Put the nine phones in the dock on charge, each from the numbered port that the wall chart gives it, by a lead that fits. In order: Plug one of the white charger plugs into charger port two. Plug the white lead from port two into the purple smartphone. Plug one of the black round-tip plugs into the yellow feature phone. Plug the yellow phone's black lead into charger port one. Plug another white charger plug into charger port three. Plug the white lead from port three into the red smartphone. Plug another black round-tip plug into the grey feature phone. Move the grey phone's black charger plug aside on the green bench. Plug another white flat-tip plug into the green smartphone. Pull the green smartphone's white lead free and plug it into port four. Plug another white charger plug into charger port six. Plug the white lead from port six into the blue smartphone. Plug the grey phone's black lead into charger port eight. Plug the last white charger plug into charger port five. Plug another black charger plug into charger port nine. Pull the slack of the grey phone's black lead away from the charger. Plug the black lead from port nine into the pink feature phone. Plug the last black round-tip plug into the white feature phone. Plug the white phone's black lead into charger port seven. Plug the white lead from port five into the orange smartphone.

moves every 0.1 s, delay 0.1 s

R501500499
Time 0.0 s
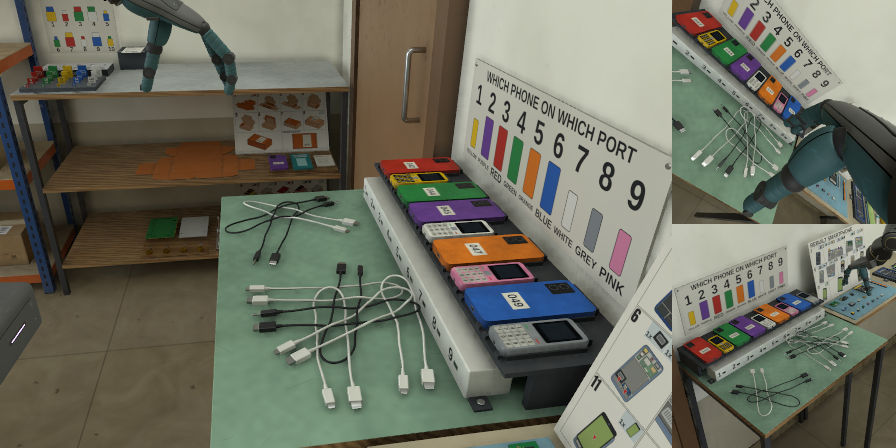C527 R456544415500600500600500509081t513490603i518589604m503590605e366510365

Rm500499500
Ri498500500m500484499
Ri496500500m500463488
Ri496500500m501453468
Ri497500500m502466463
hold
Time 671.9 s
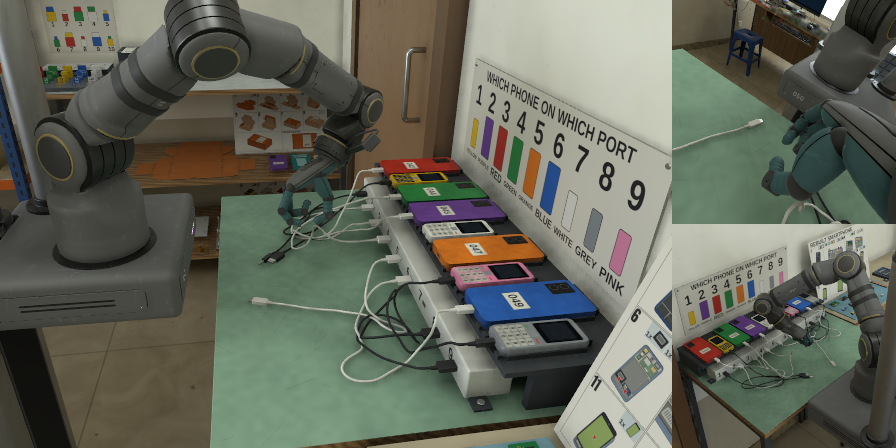C527 R488608443508592463402500478010t514523590i515555591m505537562e463530417

R480515522501525500500
R480516522501525500500
R480516522500524500500
R480515522500524500500e505509495
R481514521500523500500e506512490
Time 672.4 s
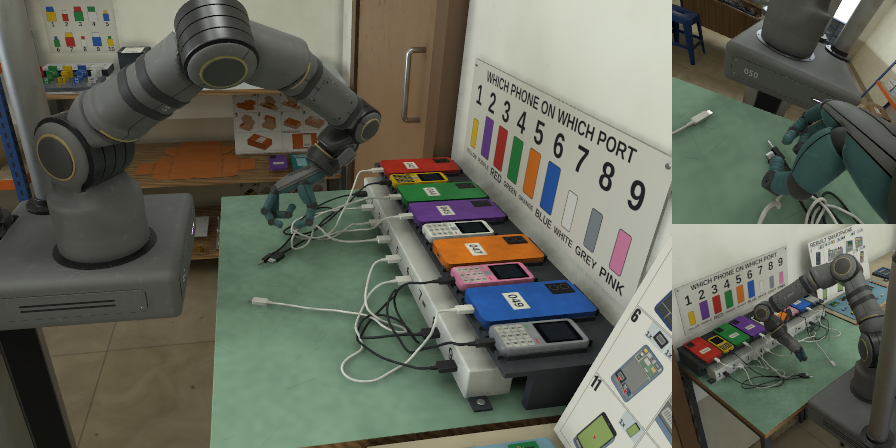C527 R479614452496592462401501512010t514523590i515555591m505537562e465533417

R483513519501521500500e506514486
R487510514501516500500e504512487
R493506508501510500500
hold
hold
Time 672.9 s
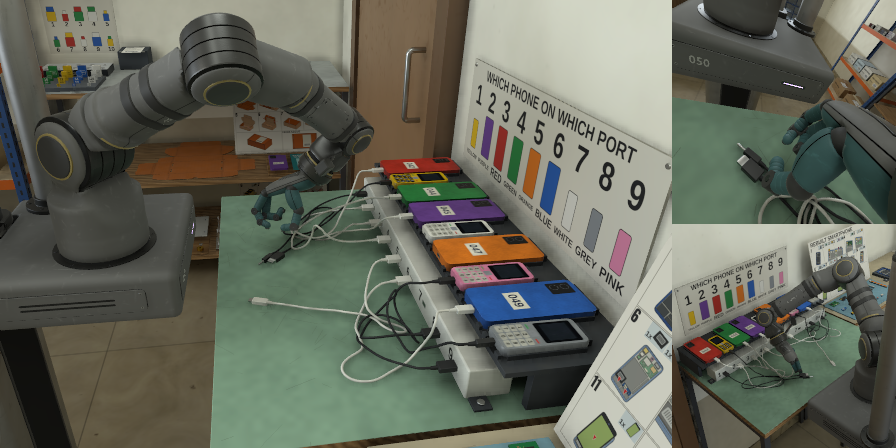C527 R474618458488593464406501533010t514523590i515555591m505537562e467537413

hold
hold
R496504494500505501500e499505489
R492510488500510501500e497509477
R488515481500516500500e493512466
R486518479500518500500e490514462
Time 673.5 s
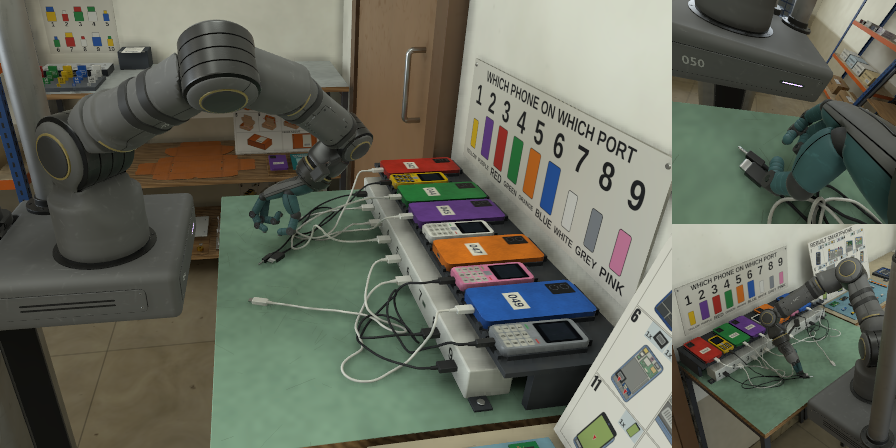C527 R472621455484593466409500541010t514523590i515555591m505537562e466539407

R487519481500517500500e490516463
R490518486500515500500e492518469
R492516492500511500500
R493514498501508500500
R491510503501506500500
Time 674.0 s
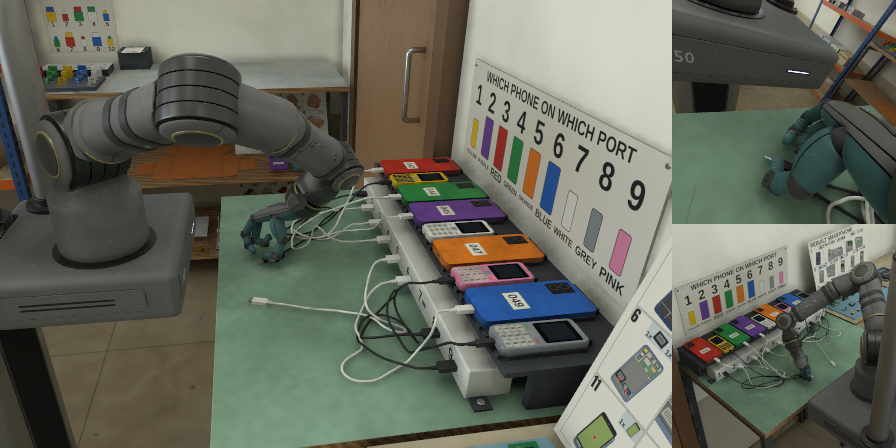C527 R467628450478593469419500559010t514523590i515555591m505537562e463545396

R488505507500505500500
R486502509500505500500
R485500511500504500500
R490500512500504500500
R495500514500503500500
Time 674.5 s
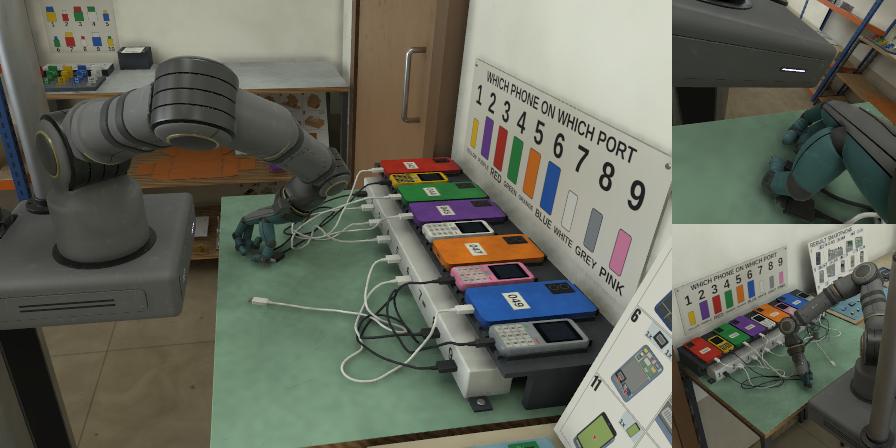C527 R462629453476593471423500564010t514523590i515555591m505537562e463545396

R501500515500503500500e506508504
R505500514e506510502
R505499510
hold
hold
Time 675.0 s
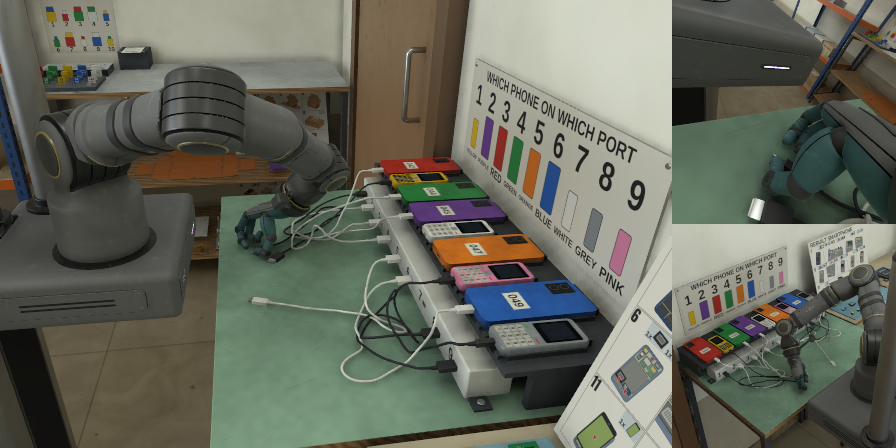C527 R463629458475593472425500566010t514523590i515555591m505537562e465547397

hold
hold
hold
hold
R501498500500505500500
R503495500500508500500e495503490
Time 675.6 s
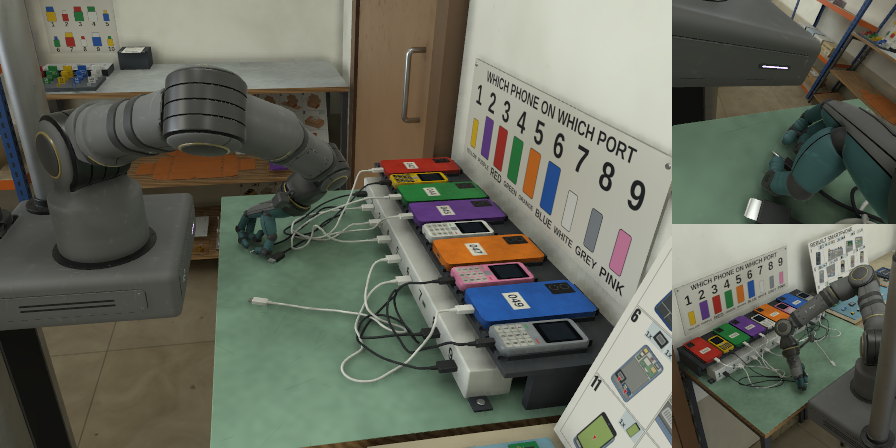C527 R463629459475593472425500567010t514523590i515555591m505537562e465547397

R505494501500510500500e494506488
R506494503500509500500e496508489
R508496506500507500500
R510498508
R510501509
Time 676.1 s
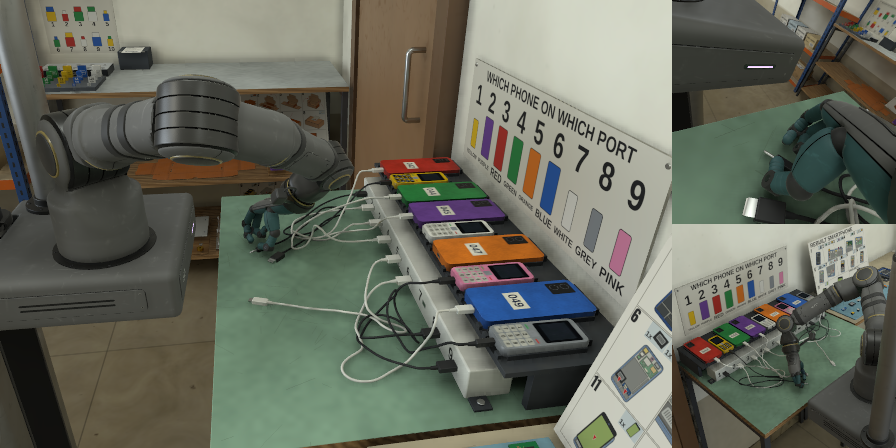C527 R466627460472593475433500575010t514523590i515555591m505537562e464549394

R508504508
R503505508
R498505509
R496504507500503500500
R496504505500505500500
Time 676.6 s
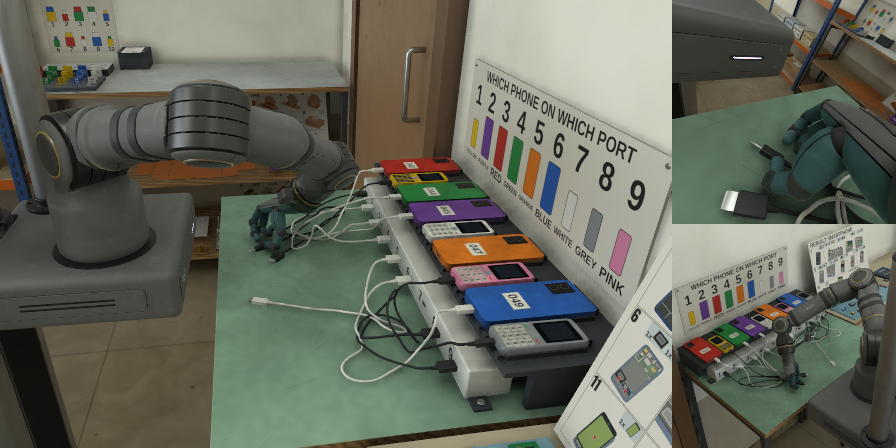C527 R467629464472593475434500575010t514523590i515555591m505537562e466551397

R498502502500505500500
hold
R500500500
Rt500502500i500498500
Rt500505500i500496500
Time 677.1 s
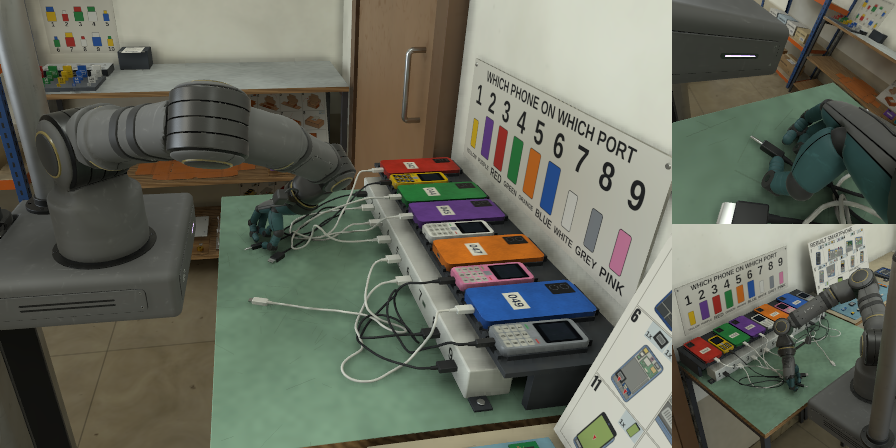C527 R466630465471593476437500578010t514524590i515555591m505537562e466551396

Ri500496500
Ri500495500
Ri500495500
Rt500501500i500495500
Rt500501500i501495500
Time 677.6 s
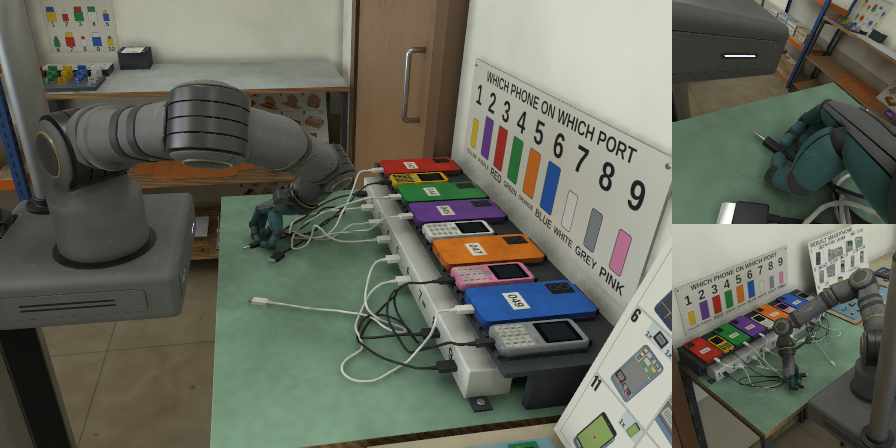C527 R466630465471593476438500578002t515528590i515548592m505537562e466551396

Rt500499499i500499499
Rt500502498i500498498m500500498
Rm500500497
Rt501504499i501497499
Rm500500497
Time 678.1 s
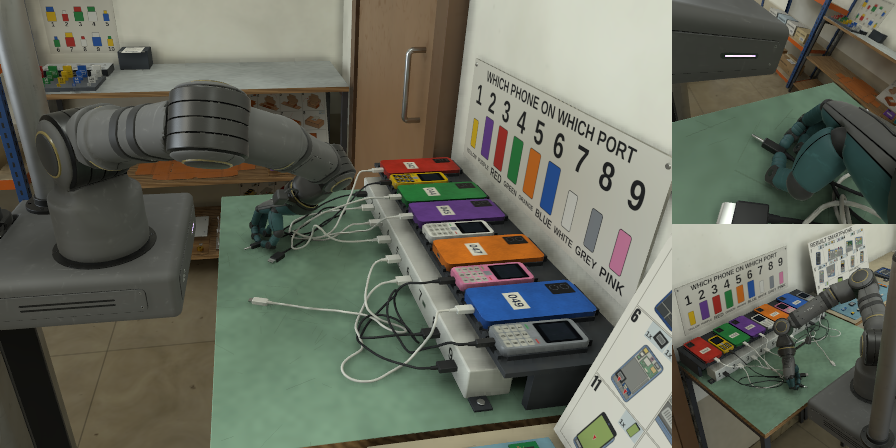C527 R466630465471593476438500578001t515529589i516547591m505537560e466551396

hold
Ri500496498m500500497
Rt500503499
Rm500500498
hold
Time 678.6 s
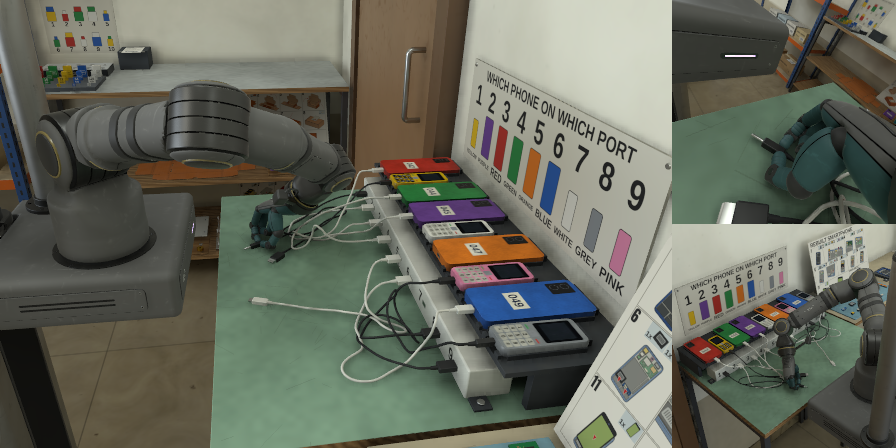C527 R466630465471593476438500578000t515529590i515547591m505537556e466551396

R501494499500498500500t501507498i501493497m500500499
R503484496500495500500t501511495i502490494m500500499
R505478493500491500500t501512494i502489493m500500498
R508477489500486500500t502513494i503488493
R509482486500482501500t502512494
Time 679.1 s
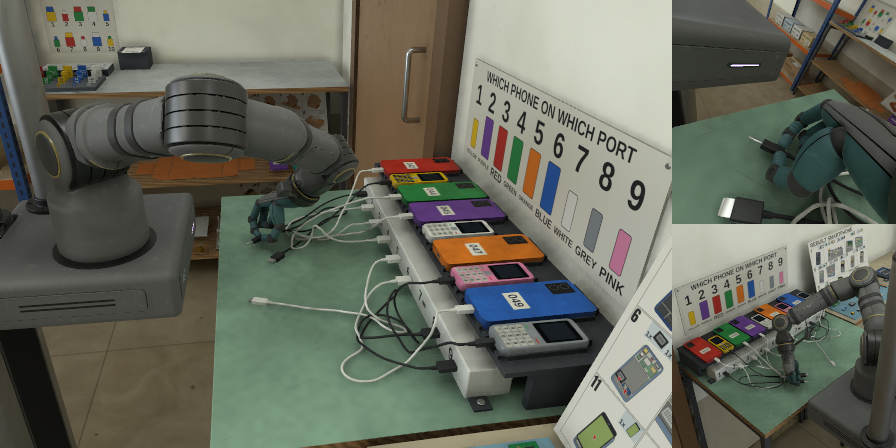C527 R467624463473593474431500573000t514530590i516547592m505537554e465549396

R511488484500478501500i502487492m500501499
R512493483500476501500
R512495482500475500500
R512496482500475500500
R512495481500474500500e505502508
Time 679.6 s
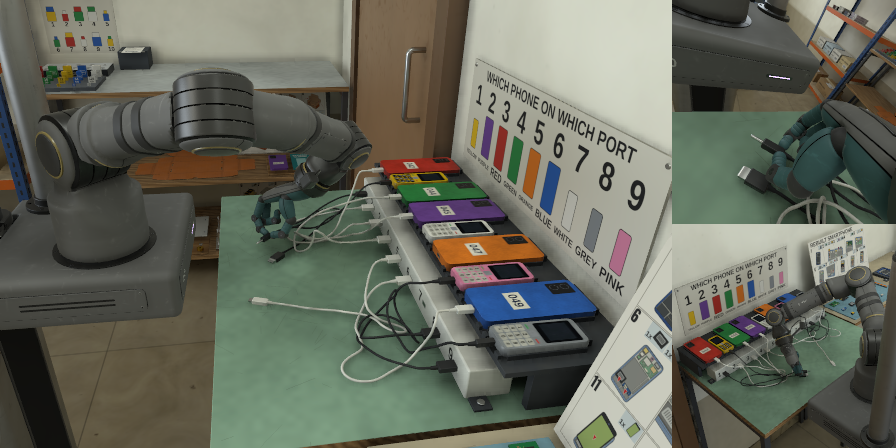C527 R472621456481593468413500550000t514529590i515547592m505538553e467548399

R512495481500474500500
R512495482500474500500
R512496482499475500500
R512496482499475500500
R513496483499475500500
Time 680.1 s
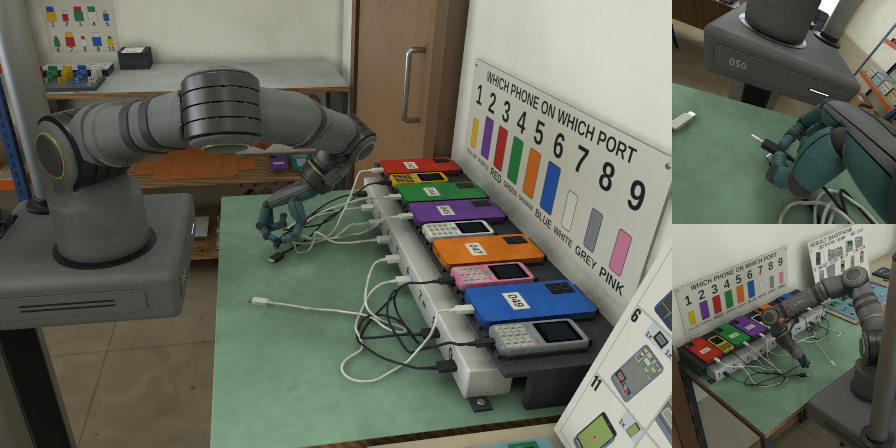C527 R478619448495593463401500512000t514529590i515547592m505538553e469548403

R513495485500475500500
R514495488500475500500e500489511
R514495491500475500500e499484514
R515495492500475499500e498480517
R515495493500474500500e497480517
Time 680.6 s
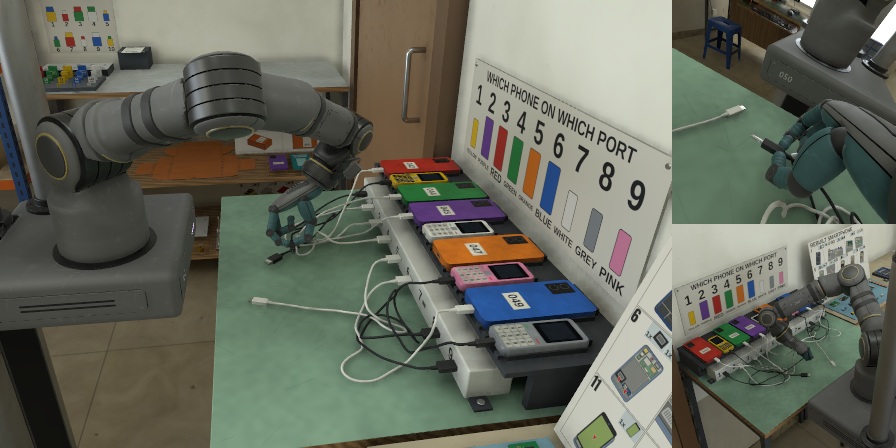C527 R484617443508593464403500477000t515529590i515547592m505538553e468544408

R515495493500474500500e495478517
R515495494500474500500e495482514
R515495493500475499500
R515495493500475499500
R516495493500475500500
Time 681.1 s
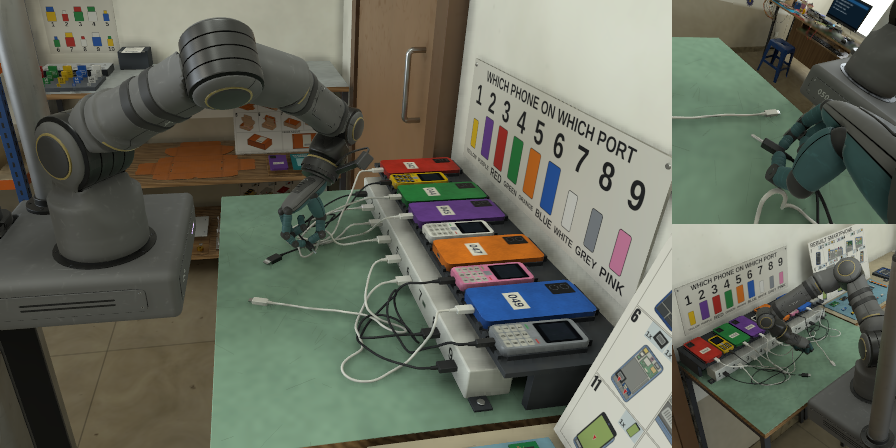C527 R490615441521593469417500444000t515529591i515547592m505538553e466537412

R516495493500475500500
R516495493500475500500
R515495493500475500500
R515496495500475500500
R515496496500475499500
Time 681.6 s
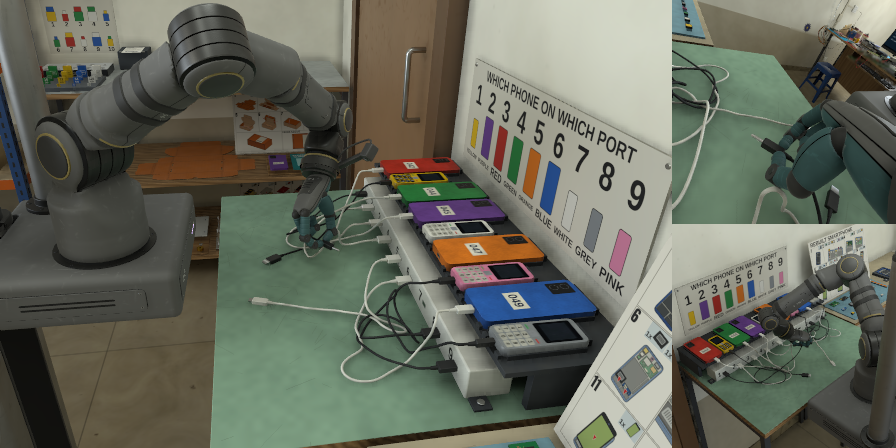C527 R497614438530593479442500418000t515529591i515547592m505538553e464533411

R516497498500475499500e493494494
R516497500500474500500
R516498501500475500500
R516498502500475500500
R516498501500475500500
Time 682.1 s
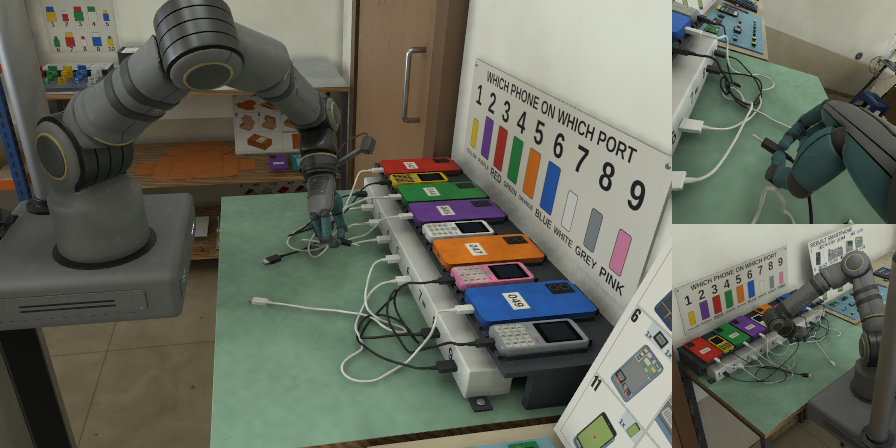C527 R504613439536593490474500403000t515529591i515547592m505538553e461531409

R517498501500475500500
R520499502500475500500
R524499503499476500500e497500493
R528499505499479500500
R529500505498483501500
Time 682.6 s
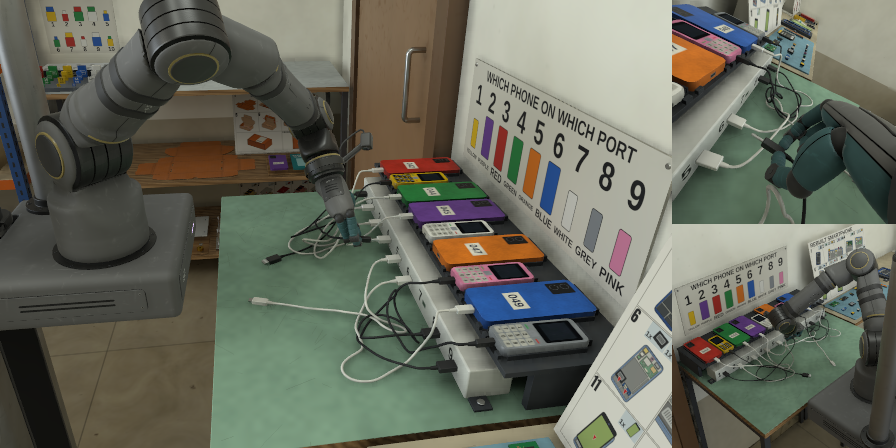C527 R512612440536593502508499400000t515529591i515546592m505538553e459529407

R524500504498487500500
R515500502499492500500
hold
hold
hold
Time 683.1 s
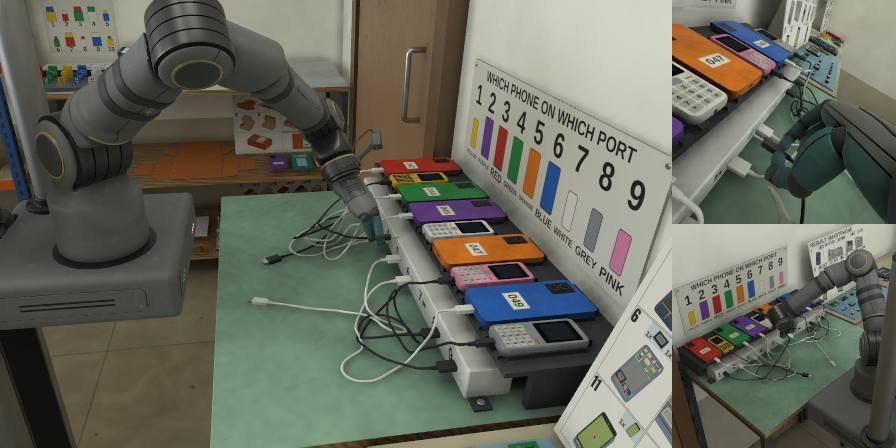C527 R519612442536593505520498402000t515529591i515546592m505538553e460530407

hold
R506499501
R512499502500499500500
R517500503499499500500
R519500503499498500500
R519500502
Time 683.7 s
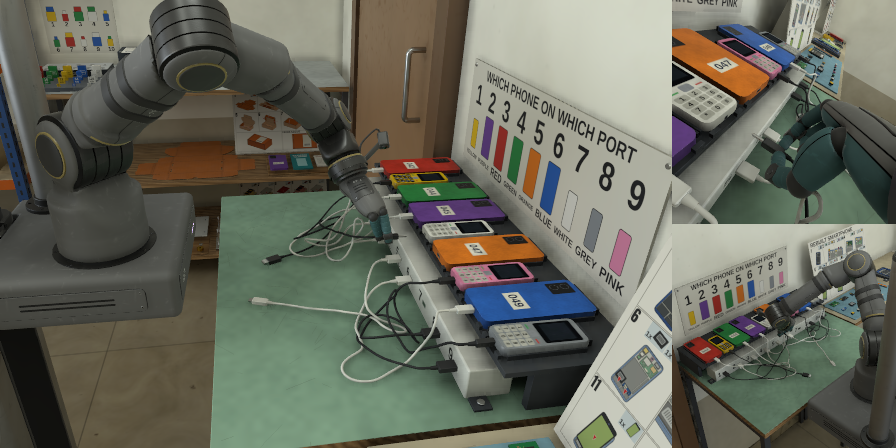C527 R523612443536593505521497402000t515529591i515546592m505538553e462532408

R519499502499498500500
R516499502
R513499502
R509500501
R507500501
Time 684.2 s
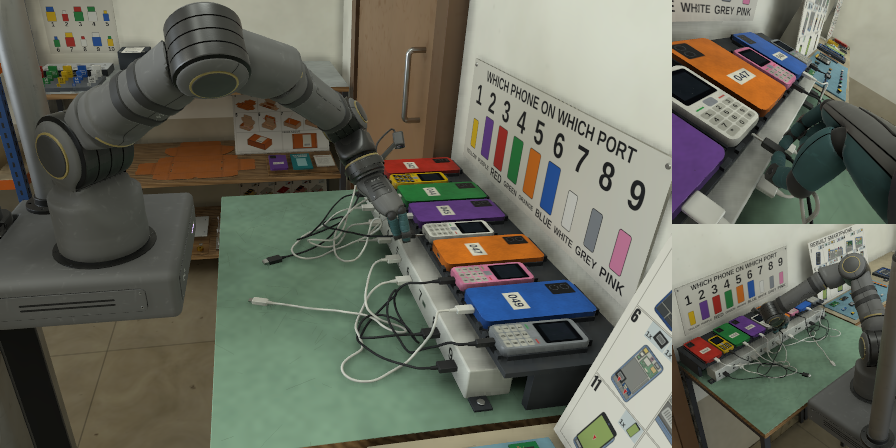C527 R529612443535593504522496403000t515529591i515546592m505538553e464534410

hold
hold
hold
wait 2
R502500500t501515491i503485490
R503500500t502516491
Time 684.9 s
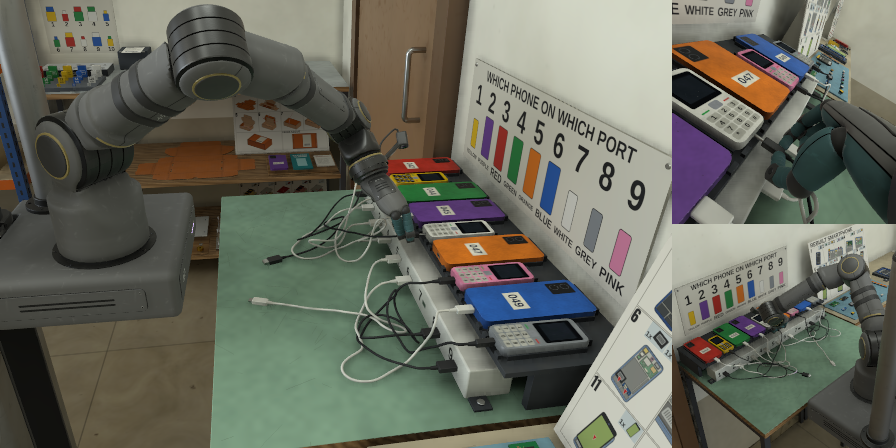C527 R530612444536593504522496403000t515529591i516546592m505538553e464534410

R505500500
R506499501
R507499501
R507499502
R508500501
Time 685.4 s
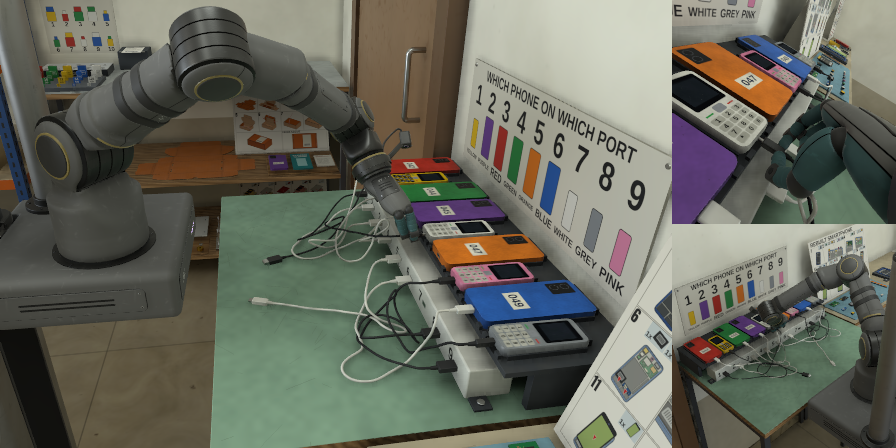C527 R532612444535593504522496403000t515530591i516547592m505538553e465535411

R508500501e504506500
R508500501
R508500501
R507500501
hold
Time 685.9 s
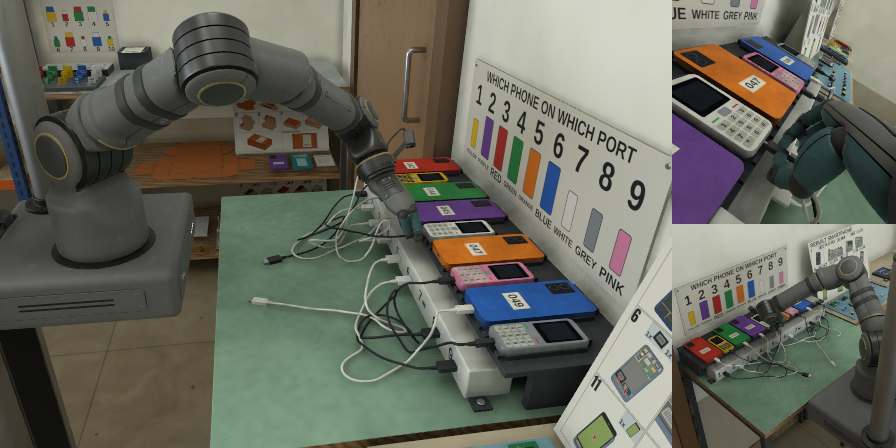C527 R533612444535593504522496403000t513530590i516547593m505538553e466536411

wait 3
R502500500
R501500500t503511494i502488493
Rt501504498i501496498
Rt500499500i500501500
hold
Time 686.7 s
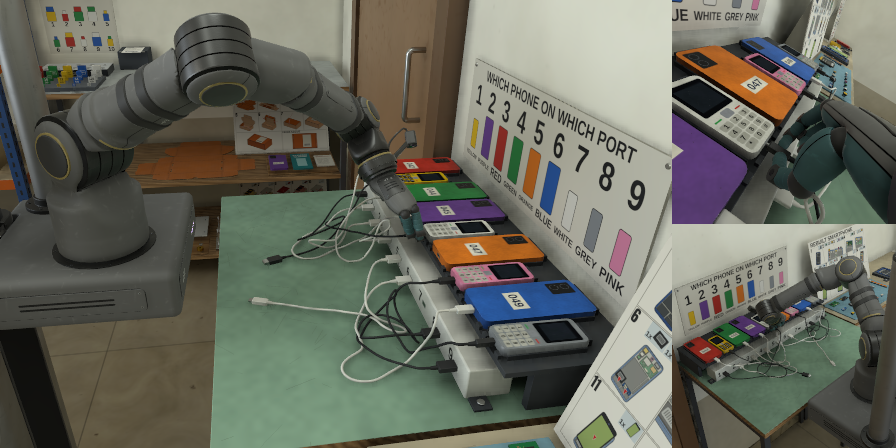C527 R534612444536593505522496403000t514529591i516547593m505538553e466536411

Rt500498500i500502500
Rt500497500i500502500
Rt500495500i499507500m500500501
Rt501496500i499505499m500499504
Rt501499500m500500505
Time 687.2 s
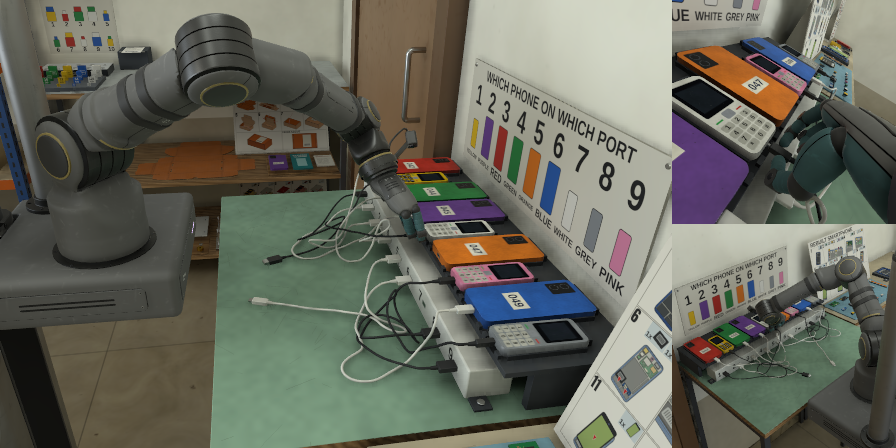C527 R534612444535593505522496403009t514524590i515553592m505538554e466536411

Rt501501500m500500505
R499499499m500500505
R497500499501501500500m500499504
R494500499m500499503
R492501498502502499500
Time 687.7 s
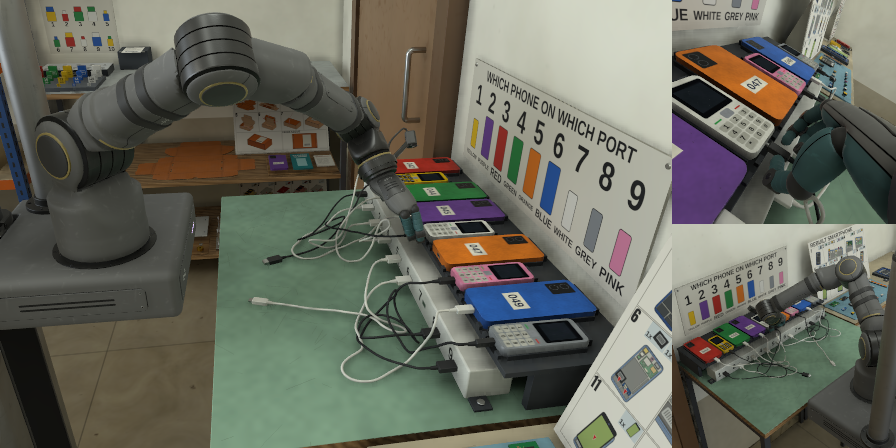C527 R533612444536593505522497402008t514525590i515554592m505537562e466536411

R490501498502502499500t500502500i500497500
R490502498503503499500t500504500i500495500
R492502498i500495500
R494501499t500503500i501495500
R497500499501501500500i501495500
